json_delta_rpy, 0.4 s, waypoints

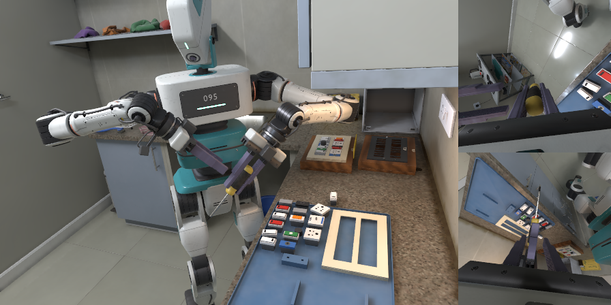R 422 -51 275, 0 67 -75, -100 0 0, 46. L 424 -20 199, 0 -71 -70, 0 70 -71, 29. Base. Camera 1238 -209 666, -90 21 -39, 27 96 -11

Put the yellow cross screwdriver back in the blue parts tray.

{"right": {"position": {"x": 3.2, "y": 51.6, "z": -53.8}, "rotation": {"roll": -0.2, "pitch": -0.4, "yaw": 0.5}}, "left": {"position": {"x": -0.1, "y": 0.2, "z": 0.1}, "grip": 0.00}}
